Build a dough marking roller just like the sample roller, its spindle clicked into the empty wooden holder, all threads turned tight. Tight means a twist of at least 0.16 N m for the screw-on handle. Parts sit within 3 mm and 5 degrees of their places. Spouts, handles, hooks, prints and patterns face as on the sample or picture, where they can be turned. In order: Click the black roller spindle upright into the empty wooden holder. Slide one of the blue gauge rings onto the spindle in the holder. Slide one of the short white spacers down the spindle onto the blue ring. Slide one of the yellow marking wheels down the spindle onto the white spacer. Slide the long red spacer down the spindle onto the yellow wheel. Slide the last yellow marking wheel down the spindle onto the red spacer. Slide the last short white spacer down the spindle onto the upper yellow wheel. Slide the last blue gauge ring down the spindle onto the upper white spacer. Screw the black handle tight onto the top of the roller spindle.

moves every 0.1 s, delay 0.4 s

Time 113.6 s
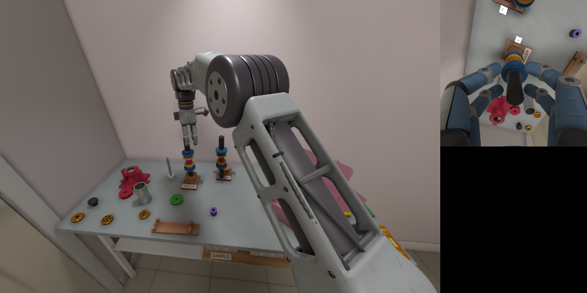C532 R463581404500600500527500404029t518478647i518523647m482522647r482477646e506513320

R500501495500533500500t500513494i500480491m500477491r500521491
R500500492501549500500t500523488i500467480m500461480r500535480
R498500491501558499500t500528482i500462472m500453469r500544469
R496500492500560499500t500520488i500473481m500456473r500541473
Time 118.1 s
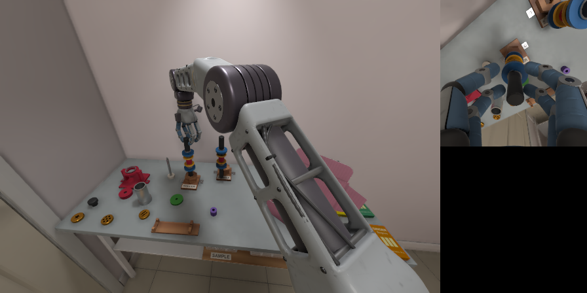C532 R461581407500600500588500453038t518472646i518526647m482523646r482477647e504517323

R492500496500441501500t500501500i500499500
R492500495500441500500t500501500
R494500494500441500500t500501500i500499500
R495499492500441501500t500501500i500499500
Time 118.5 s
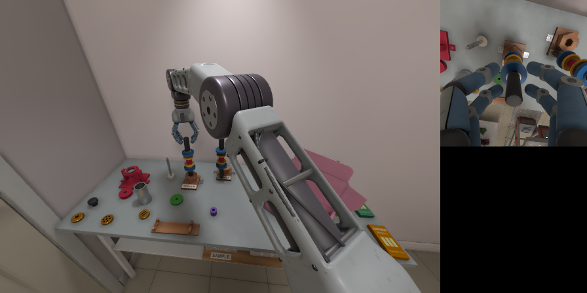C532 R458581407500600500594500534036t518474646i518526647m482524646r482476647e502520324

R498500491499441501500t500501500i500498500
R499500491500440500500t500501500
R501500491500440500500
R503500491500441500500
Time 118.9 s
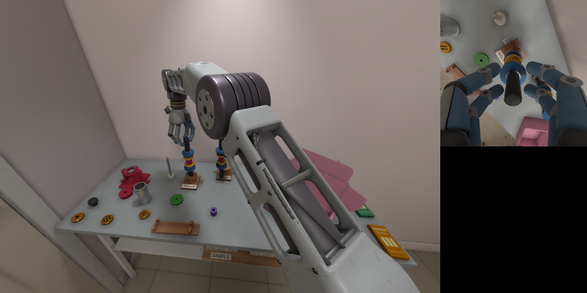C532 R455581404500600500538500593034t518475646i518525647m482523646r482476647e501519322

R505500493499441500500
R506499493499441500500
R507500495499441501500
R508499496500441501500
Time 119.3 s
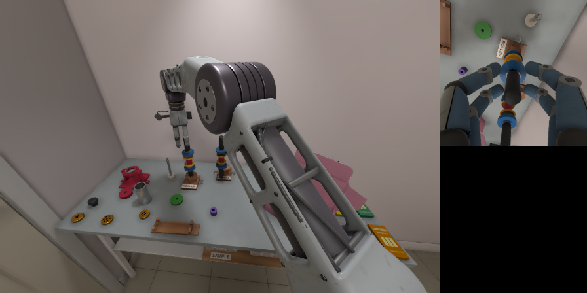C532 R455582401500600500456500590031t518476646i518523646m482523646r482476647e502514319

R509501499500441500500
R509500500500441500500
R509500502500440500500
R508500503500440501500
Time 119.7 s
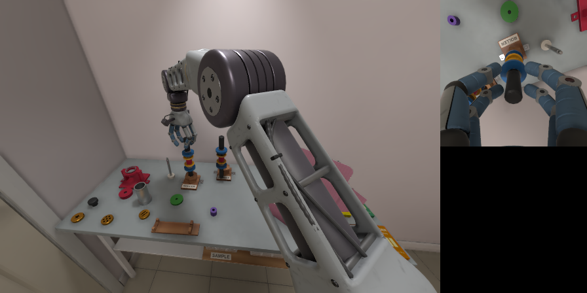C532 R458581399500600500404500527031t518476646i518523646m482523646r482476647e504510317

R507500506500441500500
R506500507500441500500
R504500508500441500500
R503500508499441500500
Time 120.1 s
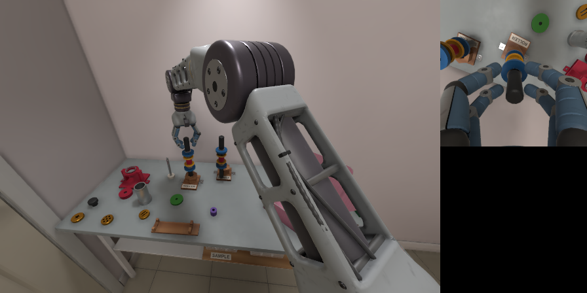C532 R461581399500600500416500446031t518476646i518523646m482523646r482476647e506509316

R501500508500446500500
R500500506500458500500
R500500504500472500500
R500501502500487500500
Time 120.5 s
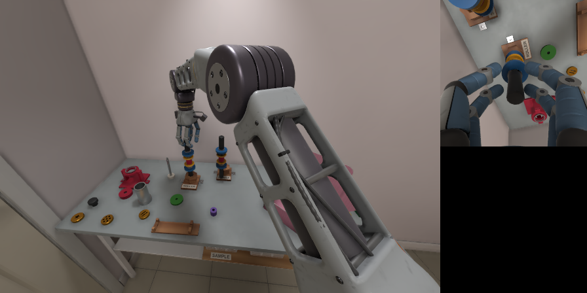C532 R463581402500600500484500401031t518476646i518523646m482523646r482476647e506511319

R500500501
hold
hold
R500500500500501500500t500503500i500497500m500498500r500504500
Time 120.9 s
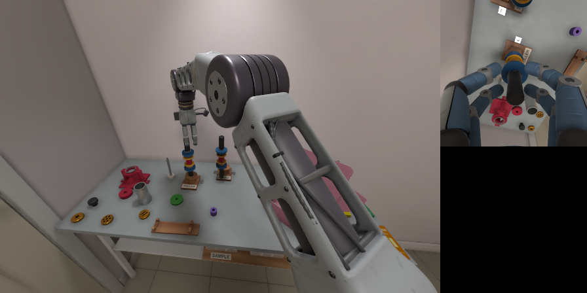C532 R463582404500600500528500404031t518476646i518523646m482523646r482476647e506513320

R500500500500502500500t500506500i500495500m500496500r500505500
R500500499500502500500t500505500m500496500r500505500
R500500499500504500500t500505500i500495500m500501500r500506500
R500500499500509500500t500504500i500495500m500501500r500506500
R500501498500516500500t500502500i500498500m500499500r500502500
R500501495500533500500t500507497i500489496m500486496r500512495
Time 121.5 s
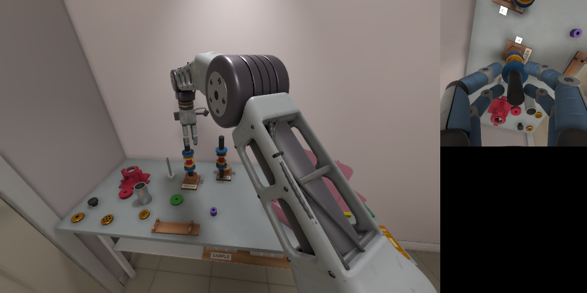C532 R463582404500600500526500403024t518480646i518520647m482522646r482480647e506513320

R499500492500549500500t500518491i500474486m500469486r500528485
R498500491500557500500t500528484i500461474m500456474r500542472
R496500492500559500500t500524484i500466475m500453469r500544468
R494499493500560500500t500516490i500478485m500460477r500538476
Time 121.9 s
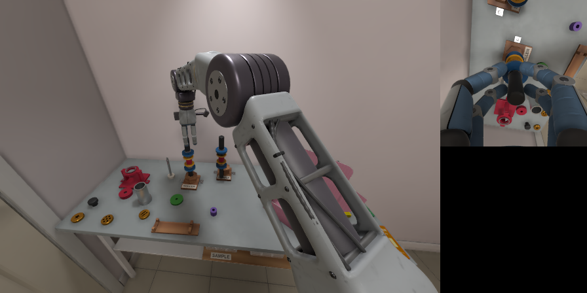C532 R463582403500600500509500400016t518484646i518516646m482522647r482483647e506512319

R493499494500560500500t500509495i500486493m500469485r500530484
R491499496500559499500t500502498i500495498m500478491r500521490
R490499498500559499500t500495501i500505502m500487496r500512495
R490499500500559500500t500490503i500514505m500497499r500503499
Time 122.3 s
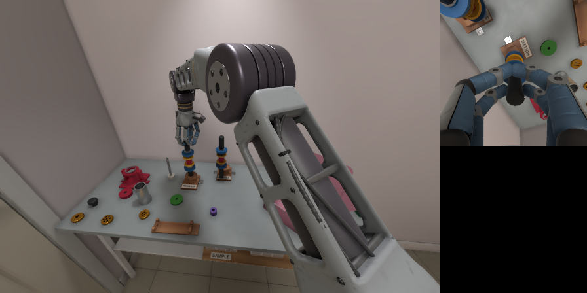C532 R462582400500600500434500425000t518494642i518503640m482519646r482485646e506509317

R491500502501560500500t500491503
R491500504501560500500t500499500i500502500m500489496r500513495
R491500505500560500500t500517492i500477487m500470486r500531484
R493500506500559500500t500529483i500461473m500457472r500545469
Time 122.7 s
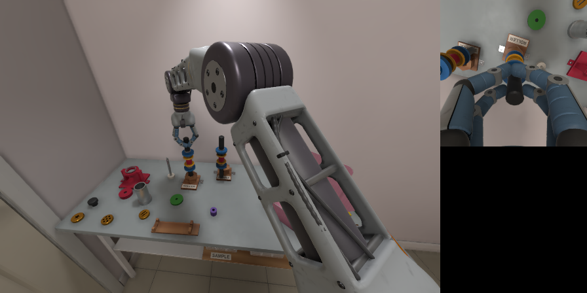C532 R460582398501600500401501489000t518491642i518504641m482519646r482483646e504510316

R494500508500559500500t500525485i500466476m500457471r500547468
R496500509501559500500t500517490i500476485m500460475r500544472
R497499509501560500500t500511494i500485492m500468483r500537480
R499499509501560500500t500505497i500493497m500477489r500529487
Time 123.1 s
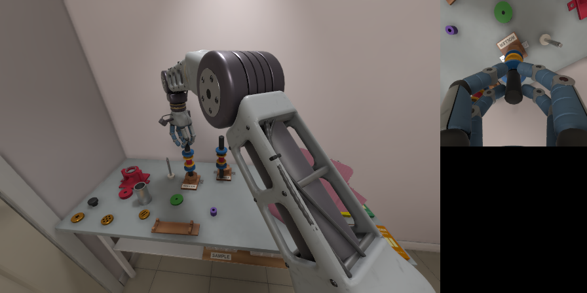C532 R456582400500600500433500575000t518492641i518504640m482517645r482482646e502513318

R501499510500559500500t500498500i500502501m500486494r500520492
R503500509500559500500t500491503i500511505m500495499r500510497
R504500509501559499500t500489504i500515506m500499500r500506499
R505500507501559499500t500497501i500505502m500491497r500514495
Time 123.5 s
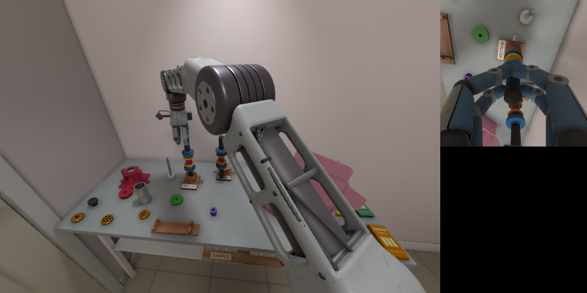C532 R455582403500600500512500599000t518492641i518503640m482516645r482482646e501517321

R507500506501560500500t500515493i500481489m500472486r500532484
R509500503500560500500t500529484i500463474m500457472r500545470
R509500501500560500500t500526485i500466475m500455470r500546468
R509500499500559499500t500517490i500477485m500458474r500543472
